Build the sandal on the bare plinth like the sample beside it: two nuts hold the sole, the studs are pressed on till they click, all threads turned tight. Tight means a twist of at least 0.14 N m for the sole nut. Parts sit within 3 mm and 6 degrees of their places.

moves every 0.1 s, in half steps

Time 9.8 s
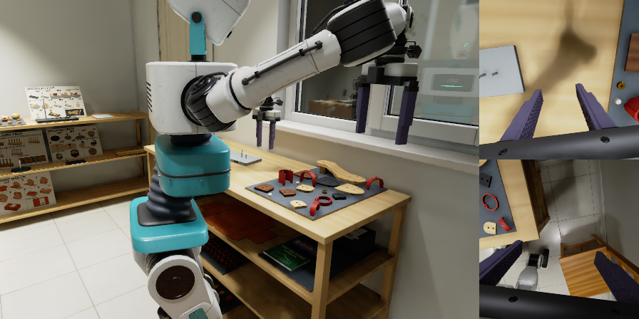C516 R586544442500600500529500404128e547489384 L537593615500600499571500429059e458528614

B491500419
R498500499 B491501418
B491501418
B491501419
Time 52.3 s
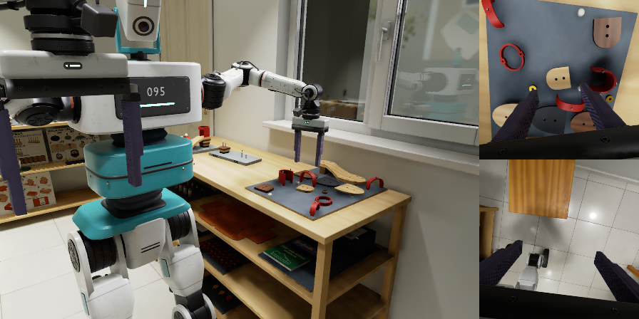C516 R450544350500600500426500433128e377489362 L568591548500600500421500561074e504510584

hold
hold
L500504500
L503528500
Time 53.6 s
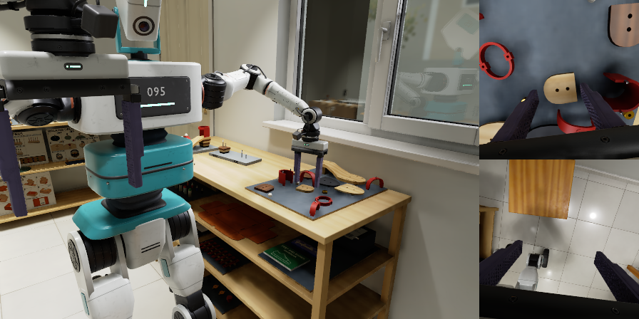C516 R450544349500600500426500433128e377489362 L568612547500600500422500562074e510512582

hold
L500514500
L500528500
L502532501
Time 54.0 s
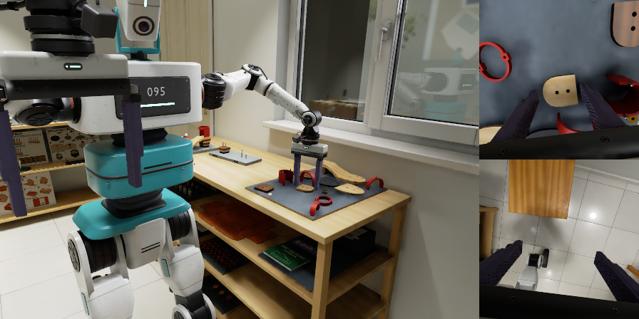C516 R450544349500600500426500433128e377489362 L568616547500600500422500562074e511513582

L502526501
L499514502
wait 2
L500500500500500500460
L500500500500500500460
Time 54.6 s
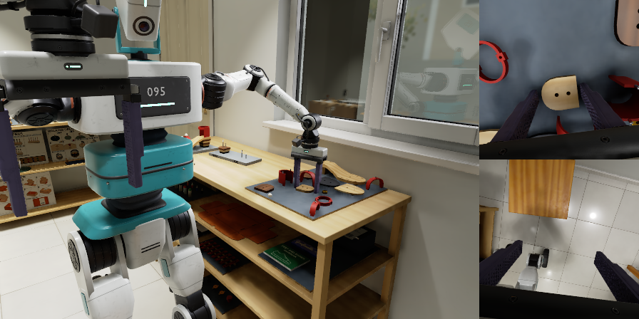C516 R450544349500600500426500433128e377489362 L568618548500600500422500562074e513513581

L500500500500500500460
hold
L500500500500500500460
L500500500500500500490
L500500500500500500490
L500500500500500500490
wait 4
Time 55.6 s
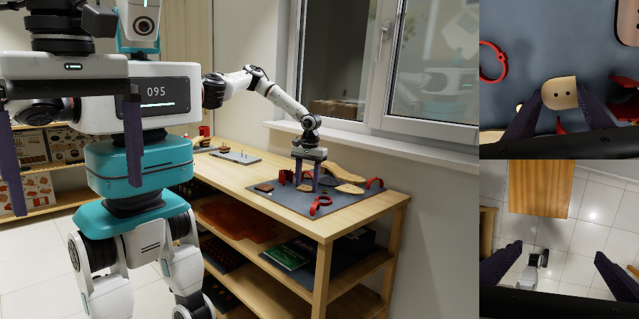C516 R450544349500600500426500433128e377489362 L568618548500600500422500562059e513513581

L500476500
L500448500500498500500
L502420504500492500500e470492512
L504408511500482500500e467494513
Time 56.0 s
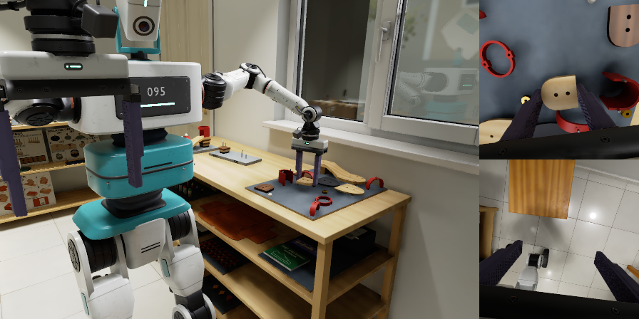C516 R450544349500600500426500433128e377489362 L569608548500600500420500560059e509511583

L511426521500458500500e480492507
L516456532499436502500e490494503
L519478540499428502500e497496500
L521490541500426500500e500498500
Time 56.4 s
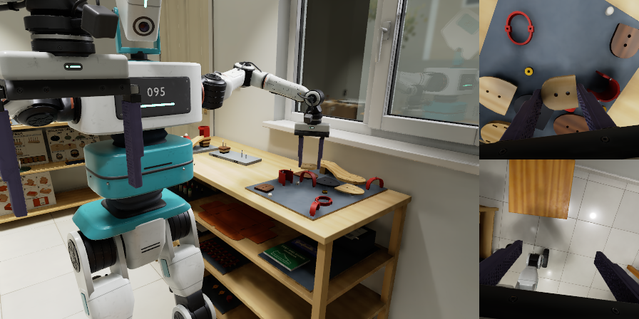C516 R450544349500600500426500433128e377489362 L572597554500600500403500523059e505510584

L521494541501424498500e504498498
L519496540501424498500e504498498
L519496540500426500500e504500498
L518496542500426500500e507500498
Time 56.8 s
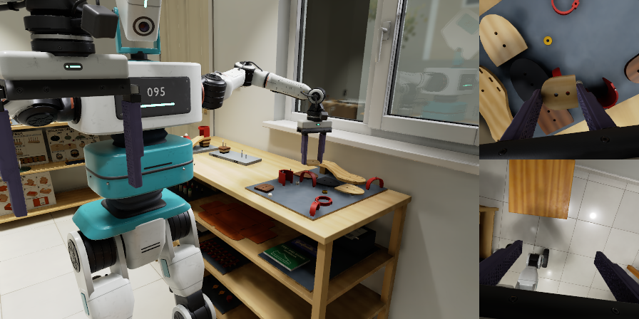C516 R450544349500600500426500433128e377489362 L576595563500600500406500466059e506510583

L520496543501424498500e507500498
L521496541501424498500
L519496540501424498500
L519496540500426500500
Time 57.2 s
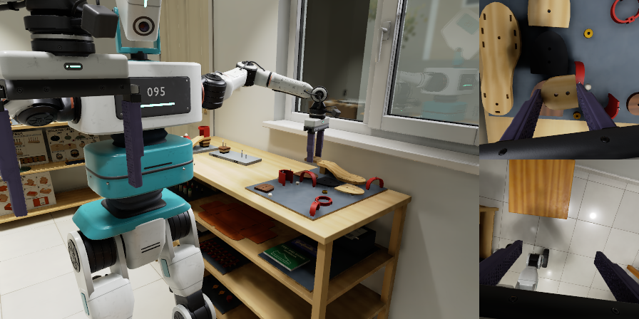C516 R450544349500600500426500433128e377489362 L580595573500600500440500420059e508509583

L521496541500426500500
L521494541501424498500e514506495
L519494540501428498500
L518496536501432498500
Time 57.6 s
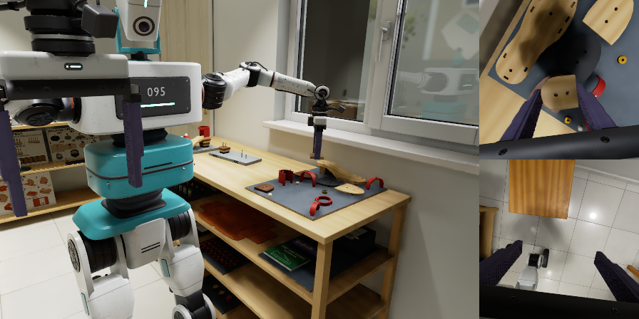C516 R450544349500600500426500433128e377489362 L585593581500600500492500400059e511510581

L516498532500440500500
L513498525500452500500
L510498520503466500500
L506498515501476498500
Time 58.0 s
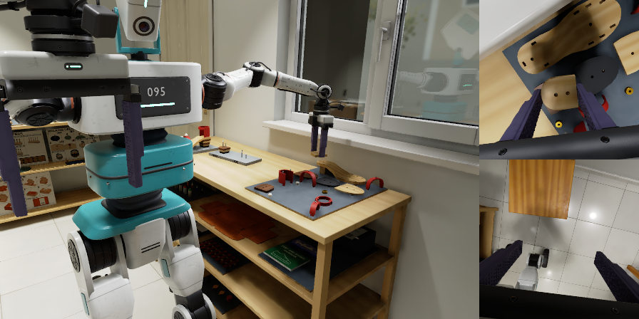C516 R450544349500600500426500433128e377489362 L587593587500600500529500404059e514510580

L502498507500488500500
hold
hold
hold
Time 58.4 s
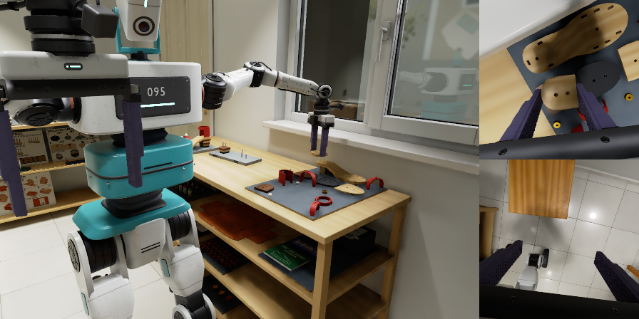C516 R450544349500600500426500433128e377489362 L588593588500600500535500406059e515510579

B496500504
B487500515
B474499530
R499496504 L497500508 B461498545
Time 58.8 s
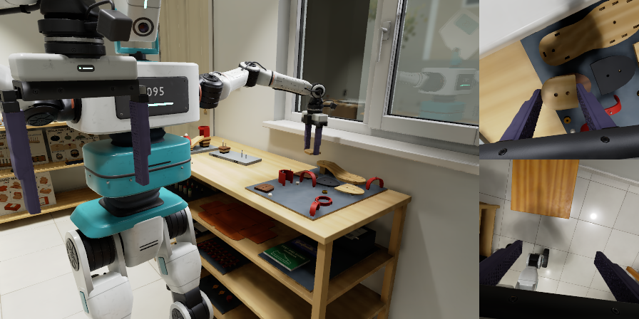C516 R452544352500600500428500431128e379489363 L582593595500600501537501407059e507510587

L495500506498498499500 B451498557
R499498504 B444497565
R500500503 L499500502 B440496569
L499498502 B440496569
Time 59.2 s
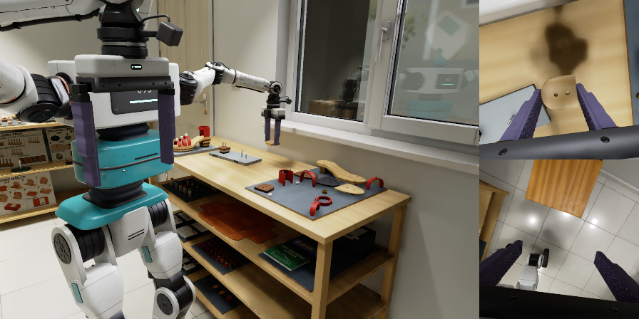C516 R459544375500600500441500419128e385489373 L543593637500600500554500416059e467510617

B444497565
B450497558
L502500497 B460498547
R501502496 B472499534
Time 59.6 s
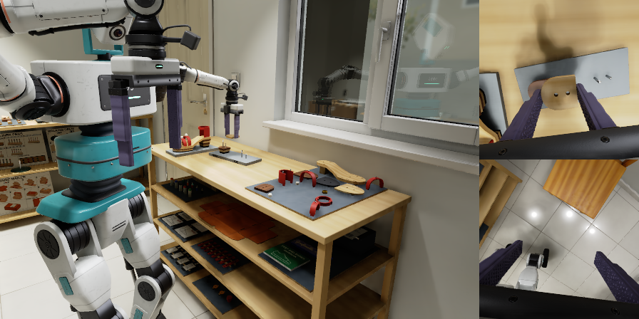C516 R460544399500600500457500410128e389489383 L493593673500600500569500427059e426510637

R501502496 L505500496 B485500518
hold
R502502497 L505500496
hold
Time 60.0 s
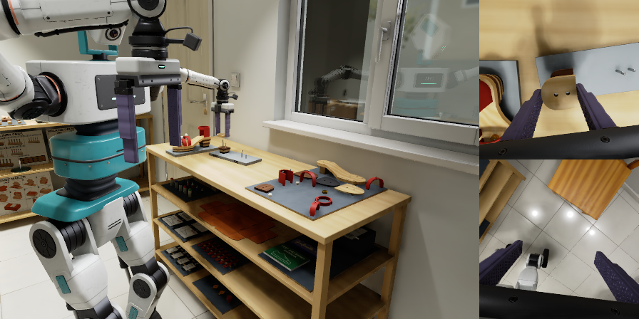C516 R460544405500600500462500408128e389489384 L481593679500600500572500430059e419510640

hold
hold
hold
hold
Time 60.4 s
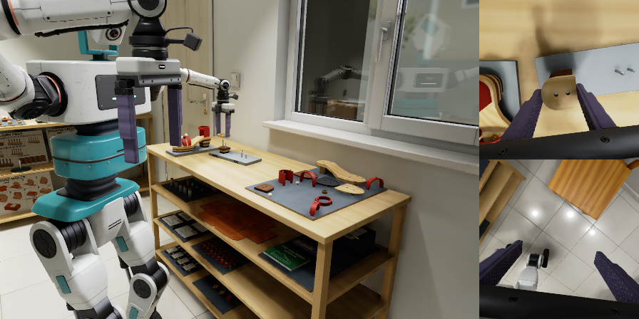C516 R460544405500600500462500408128e389489384 L481593679500600500572500430059e419510640

L502510497
L504520495
L505522496
L501516498500498500500
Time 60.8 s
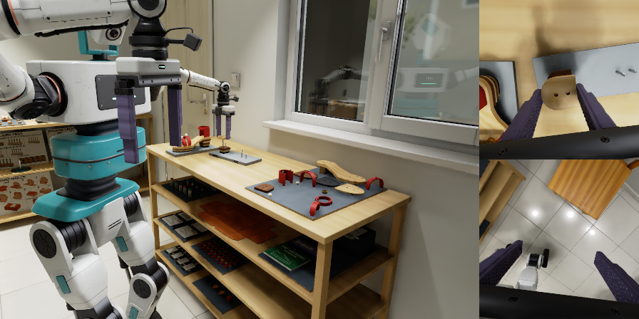C516 R460544405500600500462500408128e389489384 L482596679500600500572500430059e420511640

L500508500
hold
hold
L502506501
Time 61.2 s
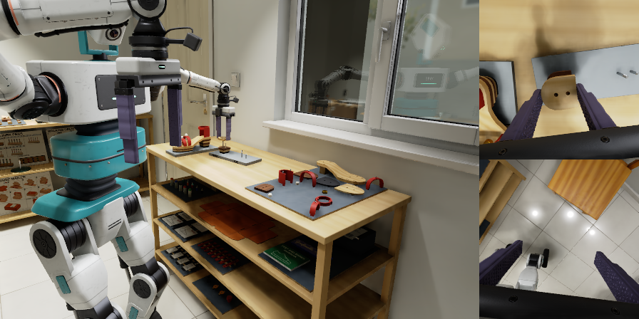C516 R460544405500600500462500408128e389489384 L482597679500600500573500431059e420511640

L502514501500502500500
L501524498
L501532498
L500536500
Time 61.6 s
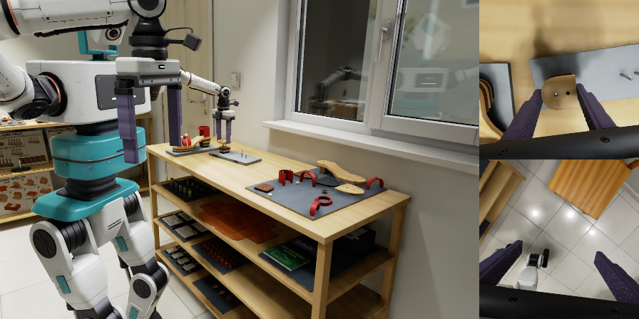C516 R460544404500600500462500408128e389489384 L482603679500600501572500431059e421512640

L500538500
L500528500
L500518500
L500508500
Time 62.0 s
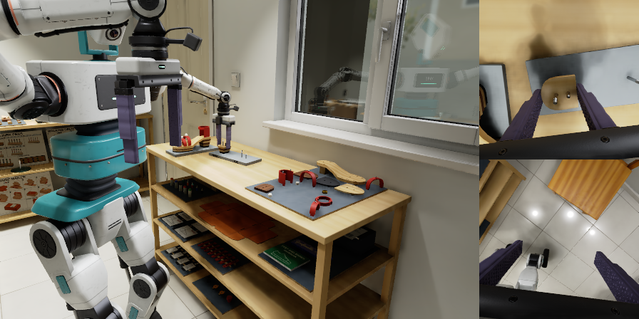C516 R460544405500600500462500408128e389489384 L482608679500600500572500431059e424513640

hold
hold
hold
L500500500500500500510
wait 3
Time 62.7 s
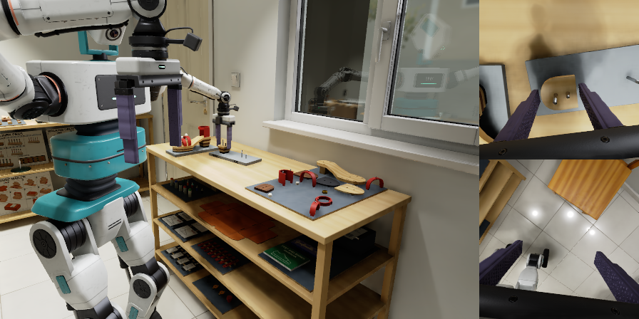C516 R460544405500600500462500408128e389489384 L482608679500600500572500431069e424514640

L499496502
L499474502
L500448500500500500510
L503424490500502500500e477484500
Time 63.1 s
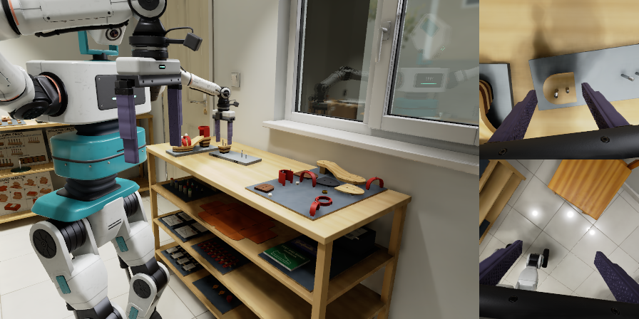C516 R460544405500600500462500408128e389489384 L482601679500600500572500430079e422512640

L510412475500508500500e477482500
L521436440500520500500e478482499
L532468406499532502500
L540490389499538502500
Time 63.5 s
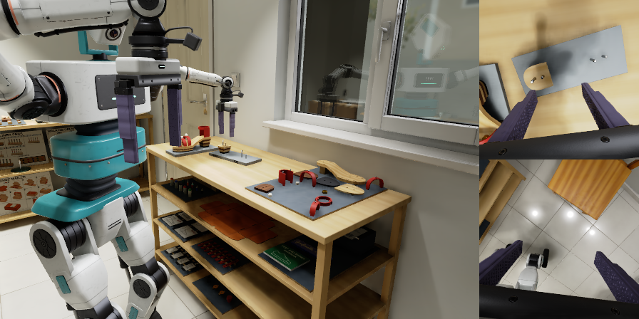C516 R460544405500600500462500408128e389489384 L487589664500600501558501419079e417508640

L544498385499540502500
L543500382498540499500
L540502382498540499500e527514501
L542502383497540500500
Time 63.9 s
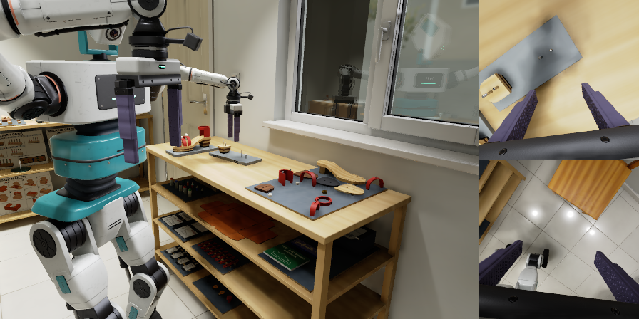C516 R460544405500600500462500408128e389489384 L497589638500600501531501405079e421508640

L541500385499540502500
L541500385499538502500
L541500385497538500500
L541502385498540499500
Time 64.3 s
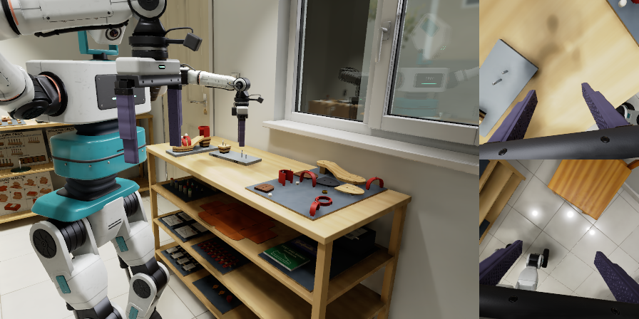C516 R460544405500600500462500408128e389489384 L505589616500600500506500400079e434513638

L542502383500540500500
L542500383500540500500
L542500383498540499500
L541500385498538499500
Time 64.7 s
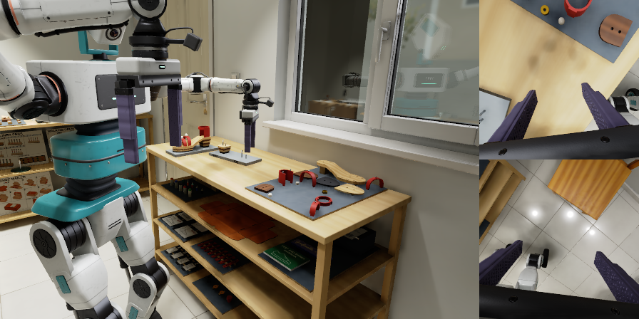C516 R460544405500600500462500408128e389489384 L515589588500600501472501404079e451523632

L541500385499538502500
L541500385499540502500
L542502386498540499500e580524425
L540508389500538497500e573518422
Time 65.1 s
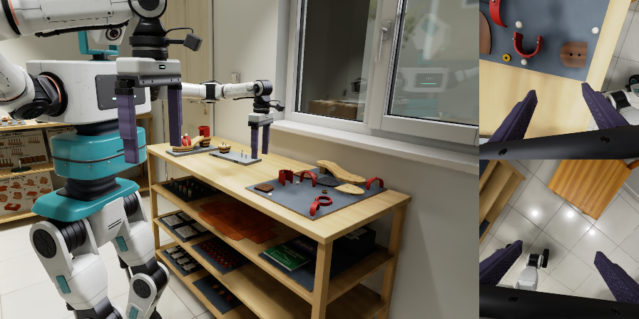C516 R460544405500600500462500408128e389489384 L523589566499600500448500415079e470531618

L535516398500534497500
L525546428500524500500
L515574464498512499500
L504584488498504499500
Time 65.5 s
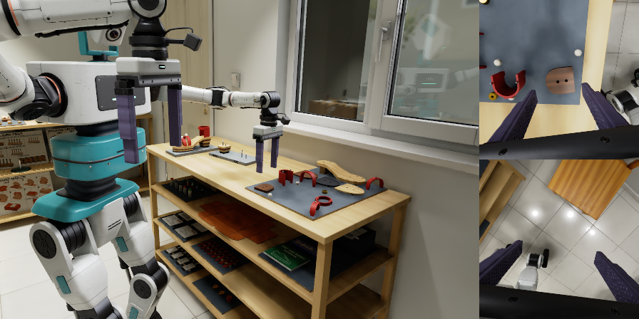C516 R460544405500600500462500408128e389489384 L529601550499600501432500426079e479536605

L500576497
L500558500
L499538502
L500518503
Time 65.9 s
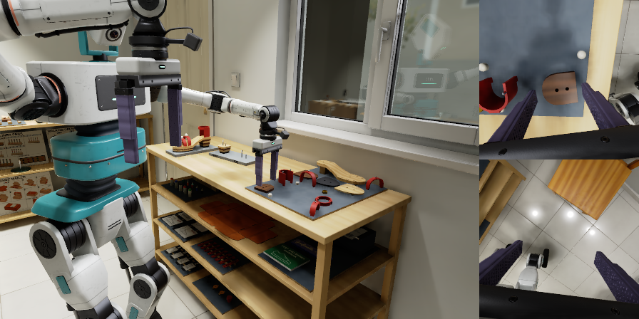C516 R460544405500600500462500408128e389490384 L529612549500600500432500426079e479540604

hold
hold
L500500500
L500502500
L497514500500502500500
